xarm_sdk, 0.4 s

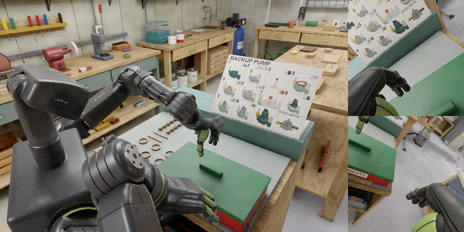R 218 -260 1124, 0 0 -100, 100 0 0, 96, tips 15 -12 123, 21 106 124, 4 106 125, -13 107 122, -28 104 102. L 471 -14 1053, 4 -1 -100, -92 -38 -4, 60, tips 15 -9 124, 24 -84 125, 6 -84 125, -10 -40 62, -21 -39 56. Base. Camera 72 -526 1531, 41 77 -48, 87 -49 -3
right.set_servo_cartesian([218.0, -260.2, 1124.1, -179.9, 0.0, 90.0])
right.set_gripper_position(850)
right.move_thumb(14.9, -12.0, 123.1)
right.move_index(21.1, 105.7, 124.2)
right.move_middle(3.9, 106.3, 125.3)
right.move_ring(-12.5, 106.7, 121.6)
right.move_little(-28.2, 104.4, 102.2)
left.set_servo_cartesian([470.8, -14.1, 1052.5, -177.8, -1.3, -67.7])
left.set_gripper_position(530)
left.move_thumb(15.2, -9.4, 124.4)
left.move_index(23.6, -84.3, 125.1)
left.move_middle(5.8, -84.1, 125.0)
left.move_ring(-9.7, -40.2, 61.7)
left.move_little(-21.5, -39.2, 55.9)
base.move(0.0, 0.0, 0.0)

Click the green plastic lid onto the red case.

right.set_servo_cartesian([217.5, -258.9, 1124.4, -180.0, 0.0, 90.0])
left.set_servo_cartesian([444.8, 53.9, 1073.5, -177.9, -1.2, -67.7])
left.set_gripper_position(538)
left.move_thumb(15.2, -9.2, 124.4)
left.move_index(23.4, -84.5, 125.0)
left.move_middle(5.9, -84.1, 125.1)
left.move_ring(-9.7, -40.3, 64.5)
left.move_little(-21.1, -39.1, 58.8)
base.move(0.0, -0.1, 0.0)
